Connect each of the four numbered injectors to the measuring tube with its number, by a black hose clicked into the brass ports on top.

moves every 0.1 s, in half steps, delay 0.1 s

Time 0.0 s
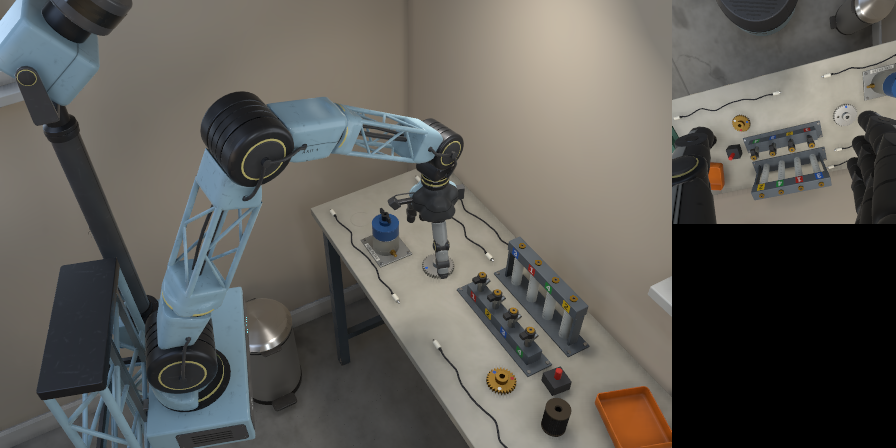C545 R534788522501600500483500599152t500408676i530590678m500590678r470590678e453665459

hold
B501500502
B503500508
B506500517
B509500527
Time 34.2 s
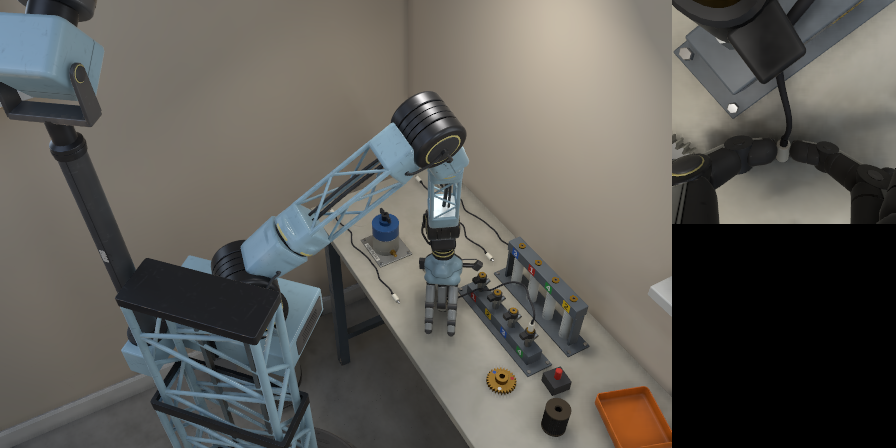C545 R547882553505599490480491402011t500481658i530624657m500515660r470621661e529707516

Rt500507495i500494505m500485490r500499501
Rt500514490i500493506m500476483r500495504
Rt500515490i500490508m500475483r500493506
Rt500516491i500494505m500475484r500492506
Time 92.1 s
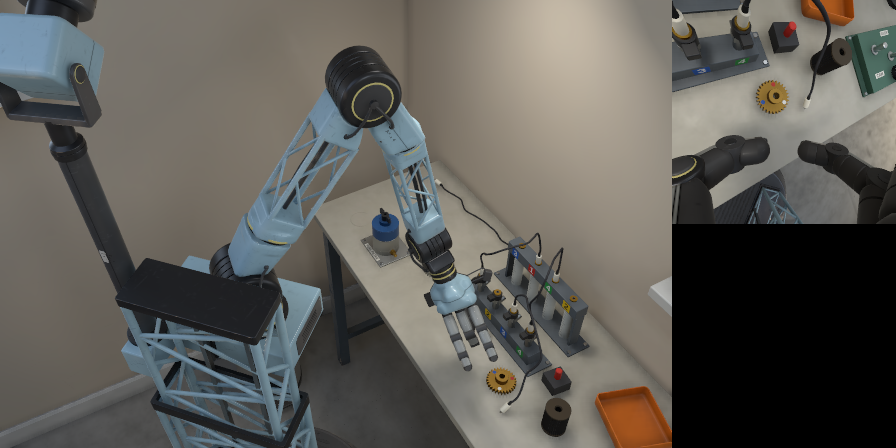C545 R558845493536587468504464407027t500473658i530624657m500524660r470624657e498676509

R505500431517490516500
R504504443514490511500
R504506455513490507500
R503508459513490507500
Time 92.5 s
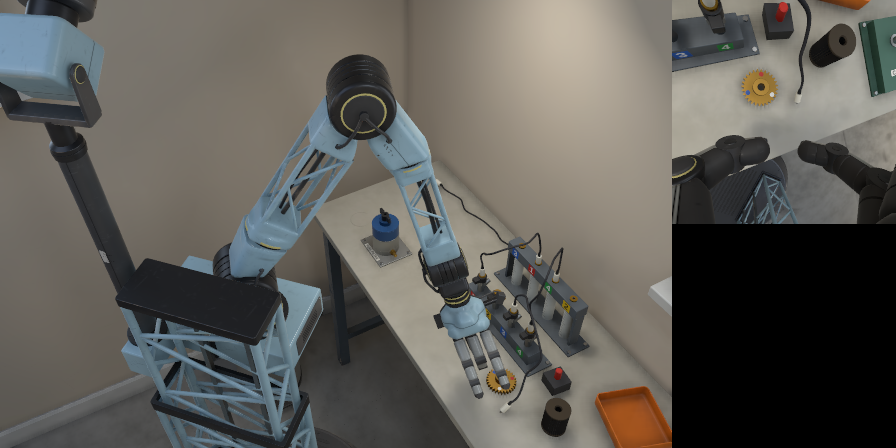C545 R559846480529594481514476404027t500473658i530624657m500524660r470624657e497673497

R507514449516486507500e520512494
R514526433521480504500e539526493
R518534432525474499500e555538477
R521538443522474494500e558542459
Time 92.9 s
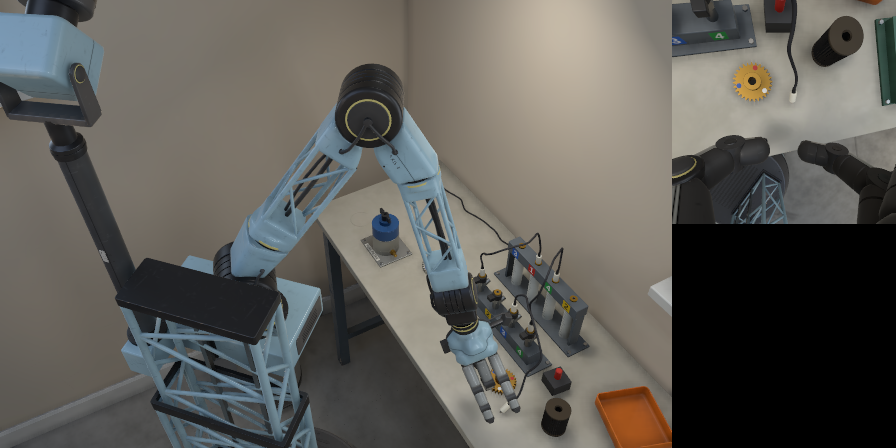C545 R560850470527596496526489404027t500473658i530624657m500524660r470624657e501676494

R519540463520478491500
R518542481517480488500
R521548492512484490500
R528556502507490493500
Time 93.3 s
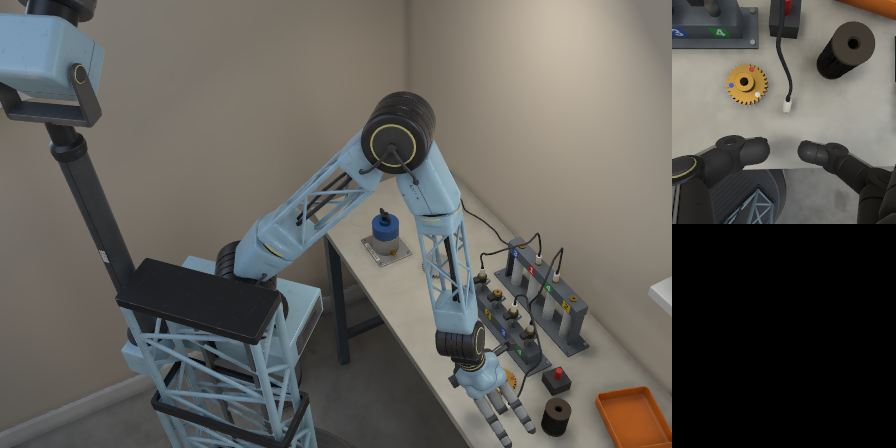C545 R564858463532594514542499409027t500473658i530624657m500524660r470624657e513685485

R526552511
R516530509
hold
hold
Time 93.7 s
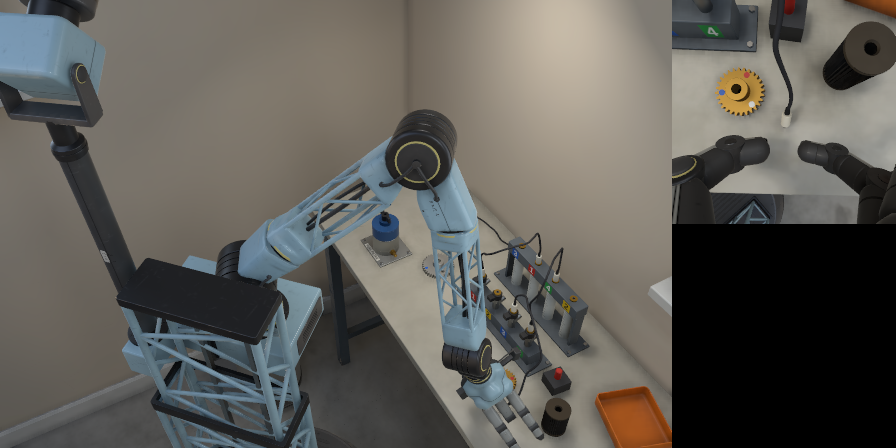C545 R569867464533593517544500410027t500473658i530624657m500524660r470624657e523694485

hold
hold
R517524505495512509500
R534548510492520517500
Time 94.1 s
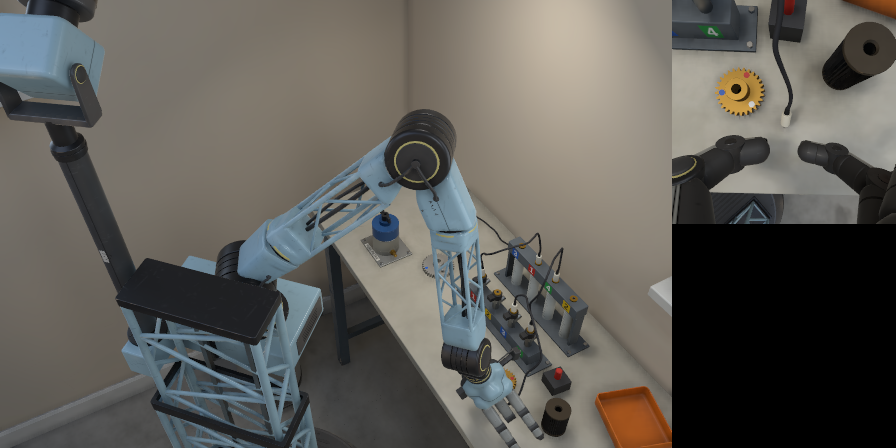C545 R569867464533593516543500410027t500473658i530624657m500524660r470624657e523694485

R540560516493518516500
R531552510
R519538507499504501500e527536504
R514526505
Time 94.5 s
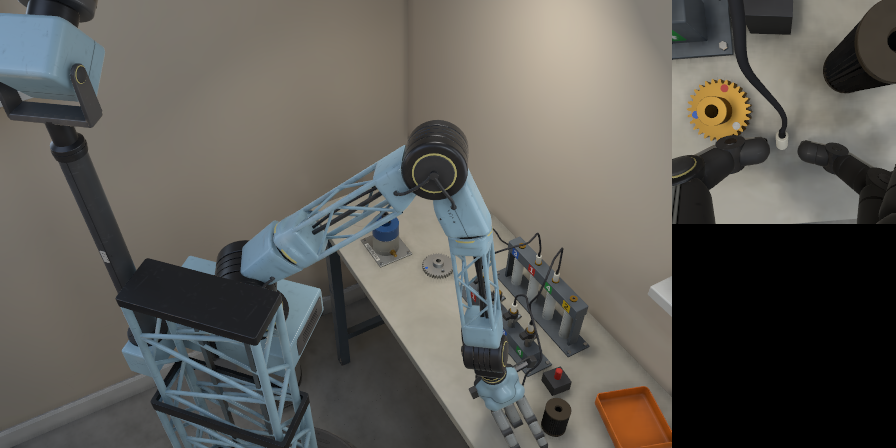C545 R576878466526596510534500406027t500473658i530624657m500524660r470624657e529702487

R509514503
hold
R500500500
R500500500
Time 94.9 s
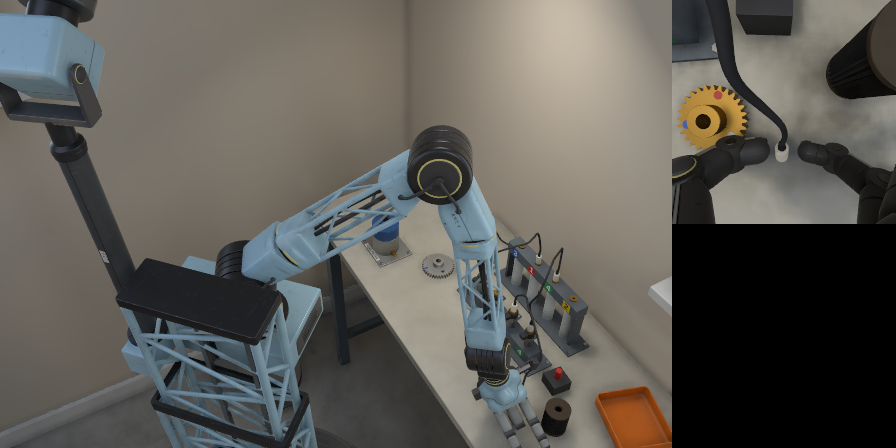C545 R577881467526596509533500406027t500473658i530624657m500524660r470624657e532705487

Rt500502500m500499500
R500496500t500505500m500495500
R500494500
Rt500504500m500495500
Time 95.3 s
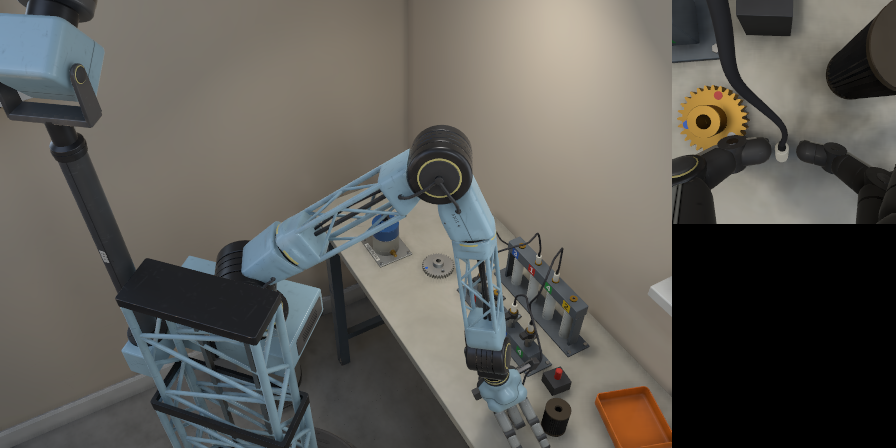C545 R577880467526596509533500406022t500476658i530624657m500522660r470624657e532705488

R500498500t500503500m500495500
Rt500503500m500495500
Rt500503500m500495500
Rt500504500m500495500
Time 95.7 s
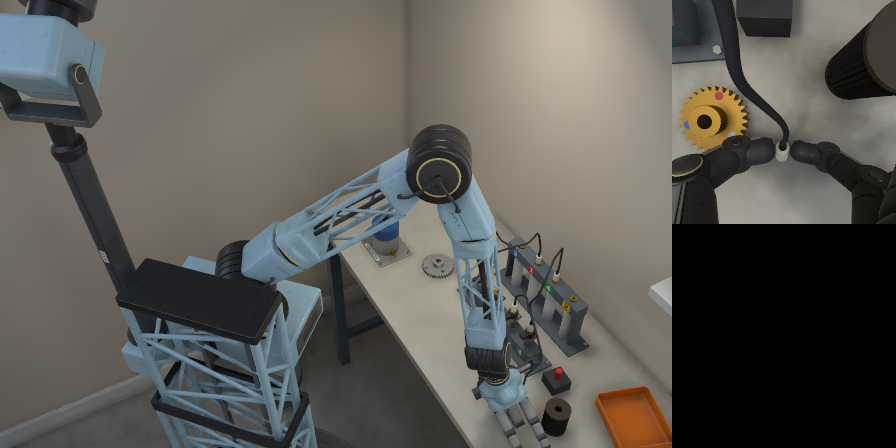C545 R577880467526596509533500406013t500479658i530624657m500516660r470624657e532705487

Rt500499500m500499500
R497496500t500505497i500497502m500491495r500497503
R497490500t500511493i500493506m500481488r500495505
R496476499t500516490i500492506m500475483r500493506
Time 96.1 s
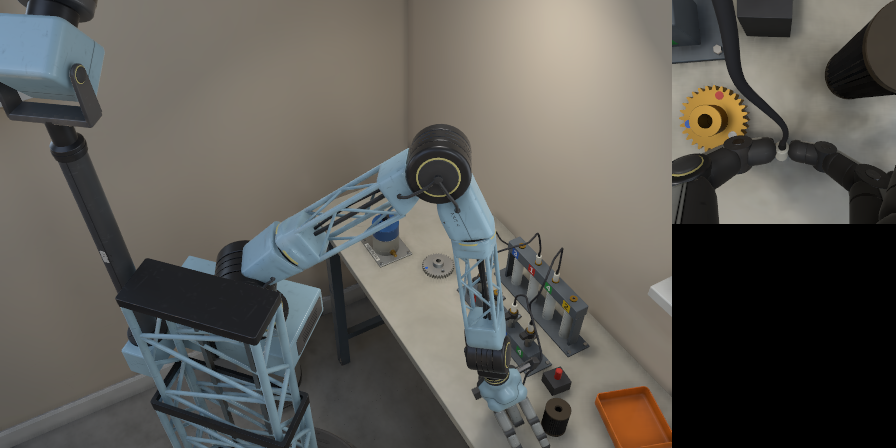C545 R577880467526596509533500406009t500481658i530622659m500513659r470623658e531704487

R494462497i500492506m500477484r500492506
R496450499t500517491i500492506m500475484r500492506
R497448500i500492505r500492506
R500464500i500492505r500492505
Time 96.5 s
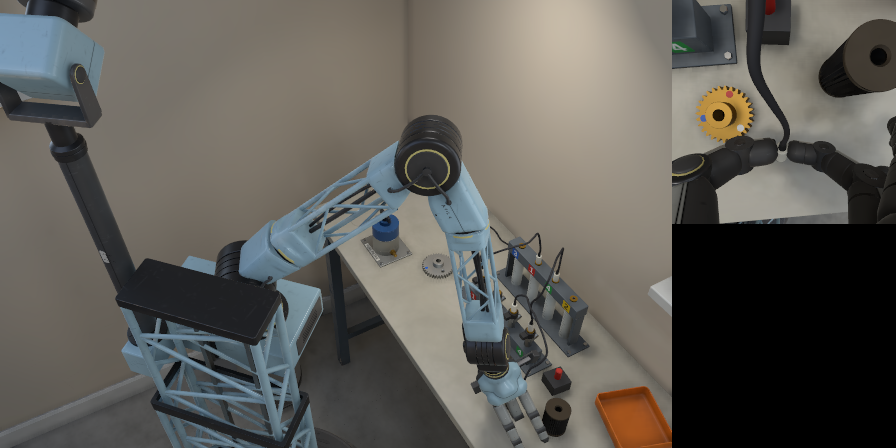C545 R576872466526596509533500406007t500482657i530613666m500512659r470614665e527698486

Ri500492505r500492505
Ri500492505r500492505
Ri500492505r500492505
R499496501i500491504r500492504
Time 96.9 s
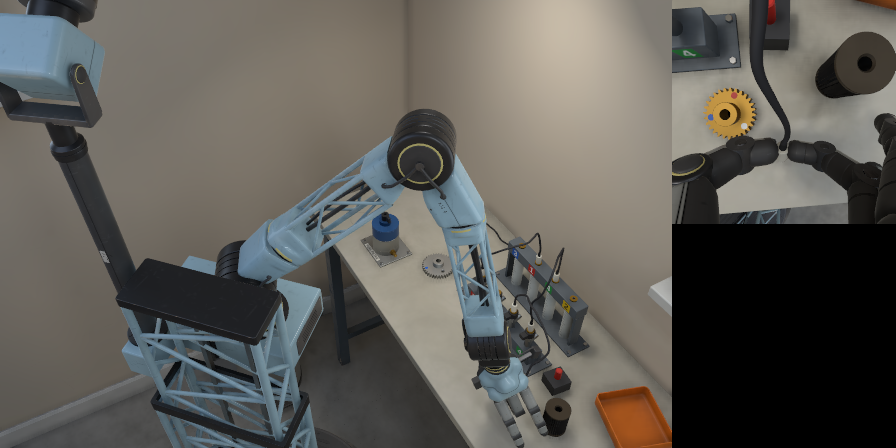C545 R577869466526596509533500406006t500483657i530603672m500513659r470604672e524695486

R503458508498500496500
R509412517496502493500
R511380538494506489500i500498501m500474483r500496501
R511380558494508486500
